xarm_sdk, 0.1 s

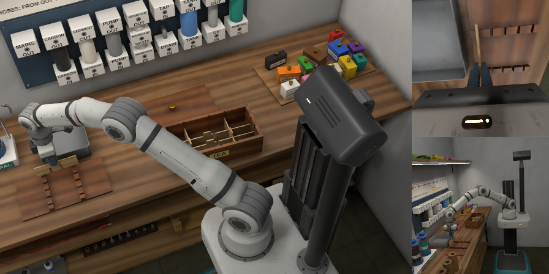R 530 -507 82, 1 1 -100, 1 100 1, 3. Base. Camera 404 638 1463, -21 -59 -78, -92 38 -3
arm.set_servo_cartesian([530.3, -506.8, 81.8, 179.7, 0.4, 179.3])
arm.set_gripper_position(25)
base.move(0.0, 0.0, 0.0)

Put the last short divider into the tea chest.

arm.set_servo_cartesian([525.5, -505.7, 129.1, 179.7, 0.4, 179.8])
arm.set_gripper_position(2)
base.move(0.1, 0.0, 0.0)
